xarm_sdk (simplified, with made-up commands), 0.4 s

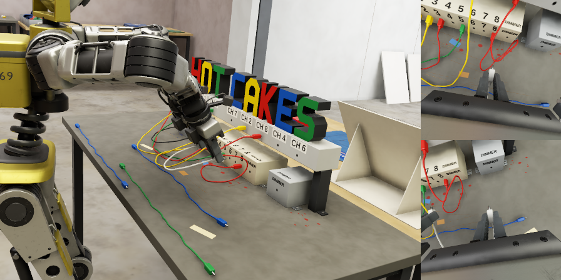R 453 -198 149, 49 11 -87, 21 -98 0, 12. L 453 -38 132, 49 11 -86, 21 -98 0, 12. Base. Camera 83 -1263 557, 29 90 -31, 96 -28 8
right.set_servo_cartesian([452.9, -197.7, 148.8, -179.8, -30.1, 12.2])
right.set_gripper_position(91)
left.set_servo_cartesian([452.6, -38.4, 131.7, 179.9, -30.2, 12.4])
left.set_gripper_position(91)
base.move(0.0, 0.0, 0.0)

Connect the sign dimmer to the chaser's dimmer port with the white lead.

right.set_servo_cartesian([464.6, -198.0, 139.8, -179.8, -30.1, 12.2])
right.set_gripper_position(0)
left.set_servo_cartesian([474.5, -40.9, 141.2, 179.9, -30.2, 12.4])
left.set_gripper_position(0)
